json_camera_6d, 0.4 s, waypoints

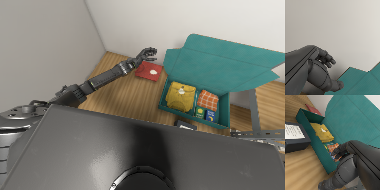R 436 279 426, -2 24 97, -13 -96 23, 66, tips 13 0 104, 18 78 106, 3 78 105, -11 78 102, -24 80 90. L 74 -238 561, 100 6 -6, -7 96 -28, 42, tips 12 -12 105, 18 -66 106, 3 -66 106, -11 -67 102, -23 -69 92. Base. Camera 1490, 0 -40 -91
{"right": {"position": [0.436, 0.279, 0.426], "rotation": [-0.991, 0.122, -0.049, -0.130, -0.964, 0.233], "gripper": 0.066, "thumb": [0.013, 0.000, 0.104], "index": [0.018, 0.078, 0.106], "middle": [0.003, 0.078, 0.105], "ring": [-0.011, 0.078, 0.102], "little": [-0.024, 0.080, 0.090]}, "left": {"position": [0.074, -0.238, 0.561], "rotation": [-0.045, -0.283, -0.958, -0.073, 0.957, -0.280], "gripper": 0.042, "thumb": [0.012, -0.012, 0.105], "index": [0.018, -0.066, 0.106], "middle": [0.003, -0.066, 0.106], "ring": [-0.011, -0.067, 0.102], "little": [-0.023, -0.069, 0.092]}, "base": [0.000, 0.000, 0.000]}

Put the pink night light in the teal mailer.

{"right": {"position": [0.432, 0.280, 0.424], "rotation": [-0.991, 0.124, -0.045, -0.131, -0.964, 0.232], "gripper": 0.065, "thumb": [0.013, 0.000, 0.104], "index": [0.018, 0.079, 0.106], "middle": [0.003, 0.078, 0.105], "ring": [-0.011, 0.079, 0.102], "little": [-0.024, 0.080, 0.090]}, "left": {"position": [0.070, -0.236, 0.559], "rotation": [-0.039, -0.277, -0.960, -0.074, 0.959, -0.274], "gripper": 0.041, "thumb": [0.012, -0.013, 0.105], "index": [0.018, -0.066, 0.106], "middle": [0.003, -0.065, 0.106], "ring": [-0.011, -0.067, 0.102], "little": [-0.023, -0.069, 0.092]}, "base": [0.023, -0.030, 0.009]}
